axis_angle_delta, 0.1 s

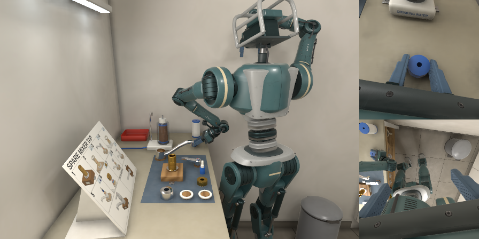R 320 -146 533, 0 0 -100, 0 -100 0, 110. L 346 195 18, 40 71 -57, 87 -49 0, 36. Base. Camera -826 674 570, 91 -30 -30, -32 -95 -2

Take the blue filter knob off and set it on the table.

right position: 0.0 0.0 0.0
left position: 0.0 0.0 -0.1; gripper: 5.6
base: 0.0 0.0 0.0
